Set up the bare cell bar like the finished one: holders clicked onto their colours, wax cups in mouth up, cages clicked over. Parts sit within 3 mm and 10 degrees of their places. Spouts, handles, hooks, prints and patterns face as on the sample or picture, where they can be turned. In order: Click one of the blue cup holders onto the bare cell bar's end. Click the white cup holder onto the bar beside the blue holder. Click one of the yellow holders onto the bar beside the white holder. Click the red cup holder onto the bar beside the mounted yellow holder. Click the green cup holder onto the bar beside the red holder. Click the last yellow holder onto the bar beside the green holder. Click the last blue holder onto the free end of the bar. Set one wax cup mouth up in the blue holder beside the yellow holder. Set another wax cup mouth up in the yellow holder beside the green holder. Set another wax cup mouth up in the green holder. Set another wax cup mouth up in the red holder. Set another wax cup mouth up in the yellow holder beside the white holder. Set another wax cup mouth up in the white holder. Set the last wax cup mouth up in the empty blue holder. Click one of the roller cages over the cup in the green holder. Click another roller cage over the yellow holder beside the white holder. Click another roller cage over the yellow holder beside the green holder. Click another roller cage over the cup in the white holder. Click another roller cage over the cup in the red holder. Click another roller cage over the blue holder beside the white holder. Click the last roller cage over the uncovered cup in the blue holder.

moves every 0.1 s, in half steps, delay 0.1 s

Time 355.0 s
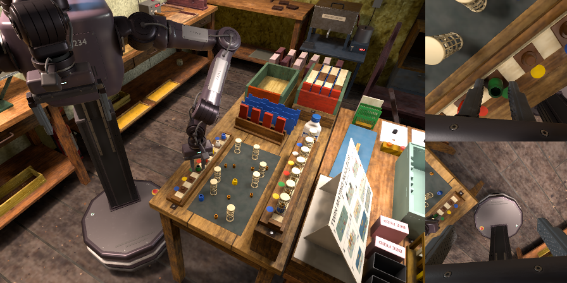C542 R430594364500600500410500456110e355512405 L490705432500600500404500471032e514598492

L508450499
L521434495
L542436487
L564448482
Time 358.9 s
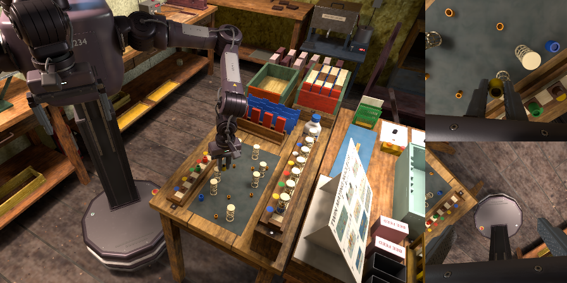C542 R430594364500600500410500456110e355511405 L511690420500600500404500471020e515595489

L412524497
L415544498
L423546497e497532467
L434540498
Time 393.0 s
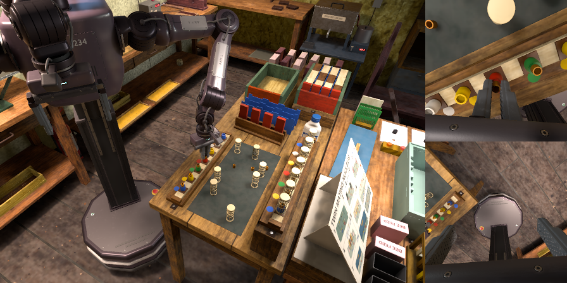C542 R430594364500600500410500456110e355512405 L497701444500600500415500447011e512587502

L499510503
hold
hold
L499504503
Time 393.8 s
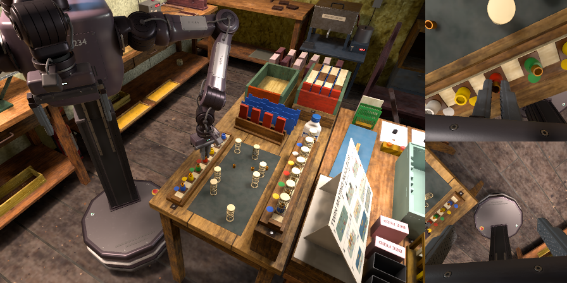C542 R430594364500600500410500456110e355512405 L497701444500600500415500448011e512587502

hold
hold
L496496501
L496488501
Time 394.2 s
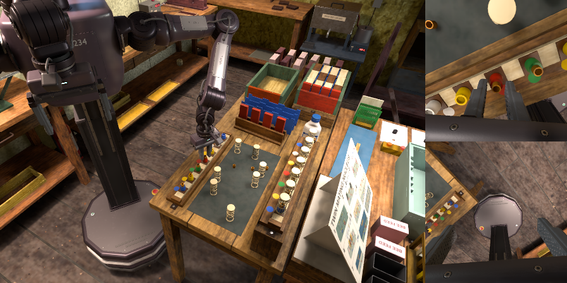C542 R430594364500600500410500456110e355512405 L497701444500600500415500448024e512587502

L500478500
L506474500
L515476501
L538488499
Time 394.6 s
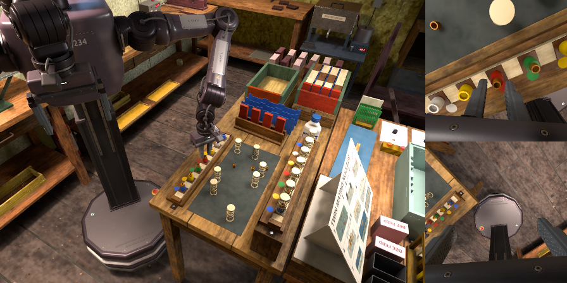C542 R430594364500600500410500456110e355512405 L498698444500600500415500448024e511585504

L559504499
L577522496
L585536496
L582544497
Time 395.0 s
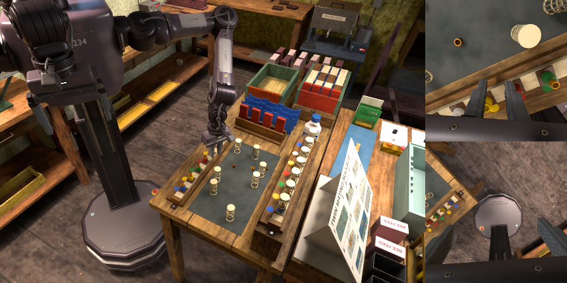C542 R430594364500600500410500456110e355512405 L510698444500600500415500447024e511585504

L571544498
L551534499
L530520500
L511506500
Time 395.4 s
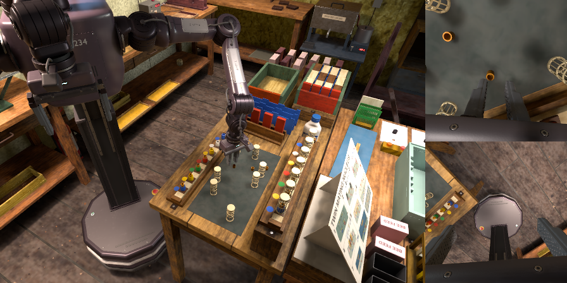C542 R431594364500600500410500456110e355512405 L526708443499600500415499448024e513590498

L500500500
hold
hold
L498506501
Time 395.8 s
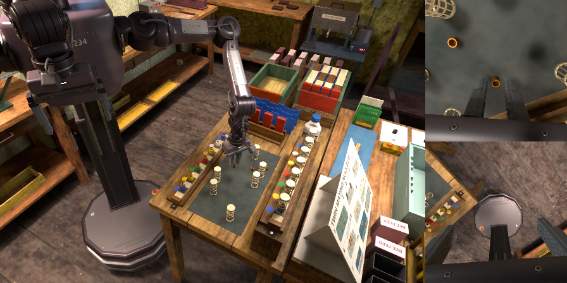C542 R430594364500600500410500456110e355512405 L528709443500600500415500448024e513591498

L498516501
L498516501
L499512503500500500485
L496506501
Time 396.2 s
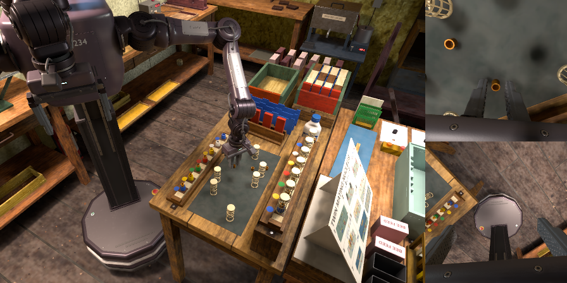C542 R430594364500600500410500456110e355512405 L528712443500600500415500448024e514593496

L496502501
hold
hold
hold
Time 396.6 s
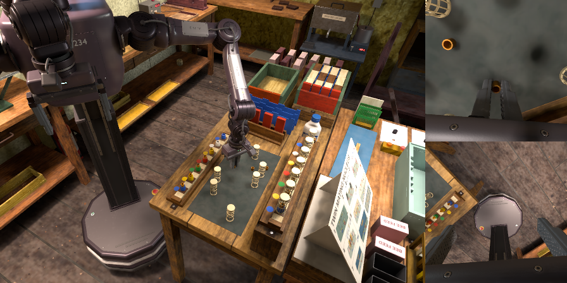C542 R430594364500600500410500456110e355512405 L528713443500600500415500448011e514593496

hold
hold
L491490505
L481478511
L462460519
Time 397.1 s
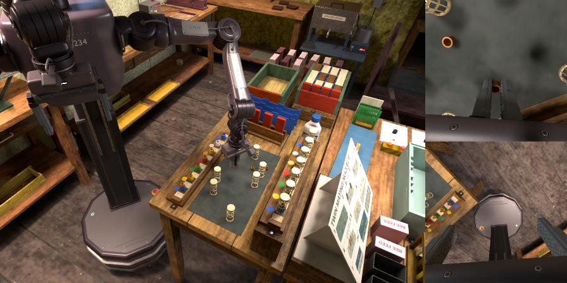C542 R430594364500600500410500456110e355512405 L526711444499600500415499448011e513591498

L449446529
L437444537
L427452540
L431470539
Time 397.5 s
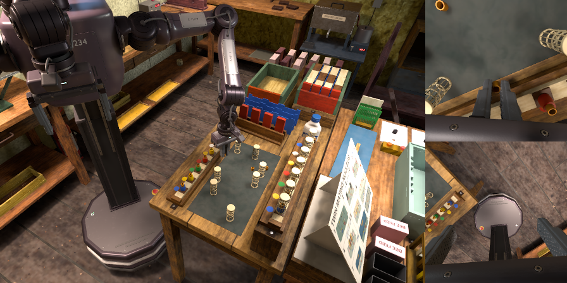C542 R430594364500600500410500456110e355512405 L515701450500600500415500448011e511584505

L444486532e487482524
L460496520e491498518
L477498512e494498508
L487498506
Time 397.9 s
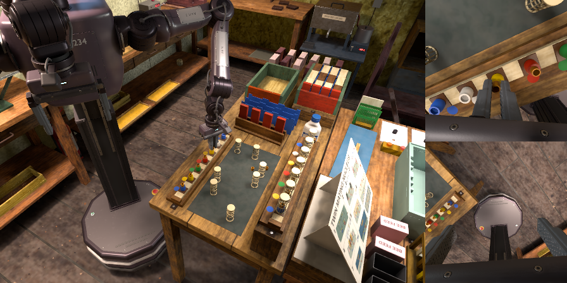C542 R430594364500600500410500456110e355511405 L504698456500600500415500448011e507578512

hold
hold
hold
L498504501
L498508501
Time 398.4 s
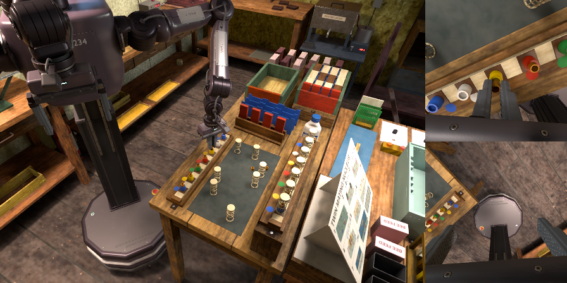C542 R430594364500600500410500456110e355512405 L504699457500600500415500448011e507578512

L498508501
L498506501
L496508501
L496508501
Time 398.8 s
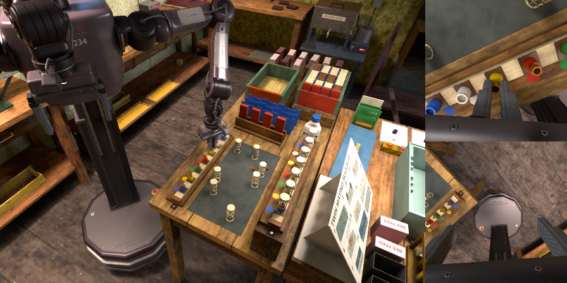C542 R430594364500600500410500456110e355512405 L504701457499600500415500448011e508579511

L498508501
L498510501
hold
hold
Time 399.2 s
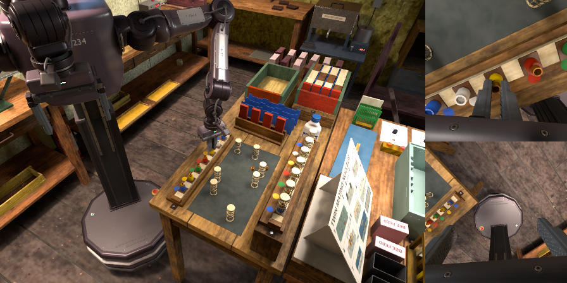C542 R430594364500600500410500456110e355511405 L504701457500600500415500448011e508579510

hold
L498504501
L498500501499500498513
hold
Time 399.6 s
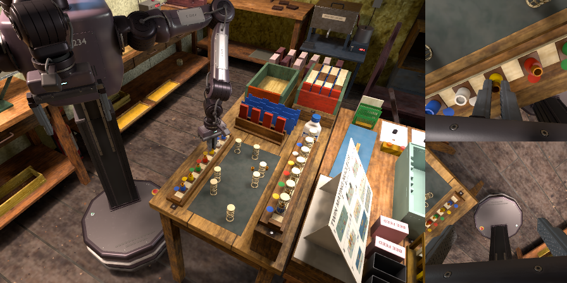C542 R430594364500600500410500456110e356512405 L504701457500600500415500448011e508579510

L498498501
hold
L496496501
L496486501
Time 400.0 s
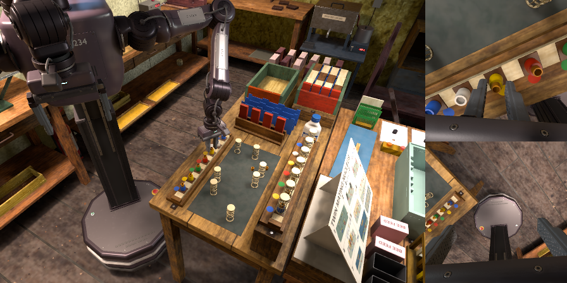C542 R430594364500600500410500456110e355512405 L504701457500600500415500448024e508579510

L501476502
L509474497
L521478493
L543486483
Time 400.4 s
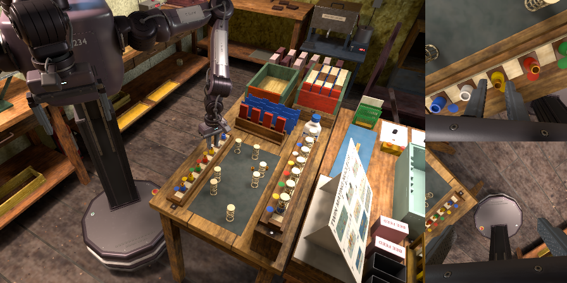C542 R430594364500600500410500456110e355512405 L505697456500600500415500448024e507577512

L565494473
L582500467
L589506465
L591516464
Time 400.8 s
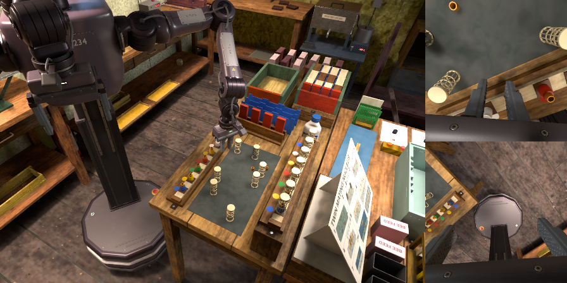C542 R430594364500600500410500456110e355512405 L521696450500600500415500448024e509580509

L591530464
L584544468
L575548472
L552538480
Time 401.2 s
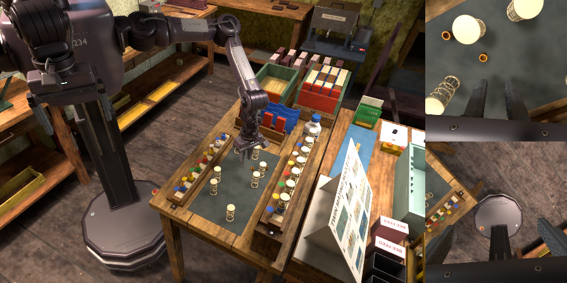C542 R430594364500600500410500456110e355512405 L543706441500600500415500448024e514592494

L531522487
L514508497
hold
hold
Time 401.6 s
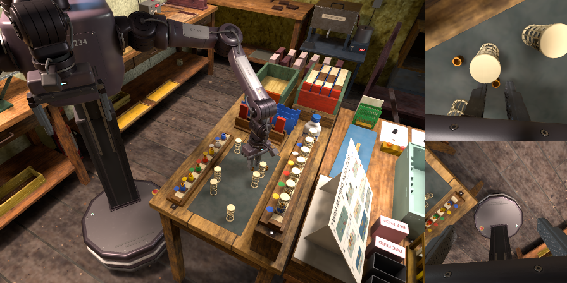C542 R430594364500600500410500456110e355511405 L548709439500600500415500448024e515595491

L498498501
L498500501
L498508501
L498514501
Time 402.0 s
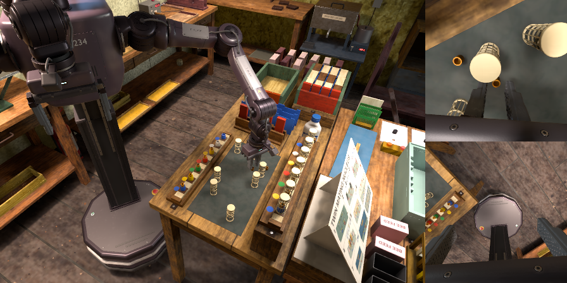C542 R430594364500600500410500456110e355512405 L548710440500600500415500448024e515595490

L496516499
L496512499500500500485
L499506503
L499502503
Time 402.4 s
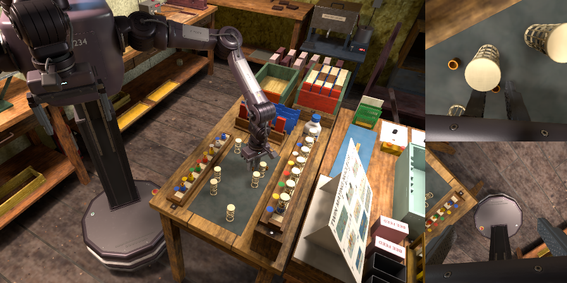C542 R430594364500600500410500456110e355512405 L548713439500600500415500448024e515597489

hold
hold
hold
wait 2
L487486506
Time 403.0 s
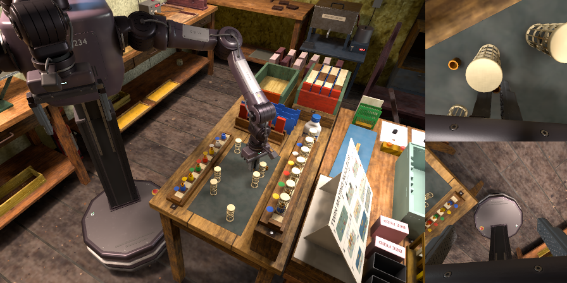C542 R430594364500600500410500456110e355512405 L548713440500600500415500448011e515597489

L474470517
L457450536
L441436548
L427444557
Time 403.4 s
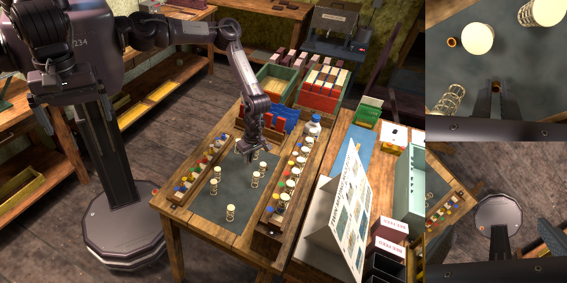C542 R430594364500600500410500456110e355511405 L539704446501600500415500448011e513588500

L418462562
L417480565
L421492564e473464545
L425498558
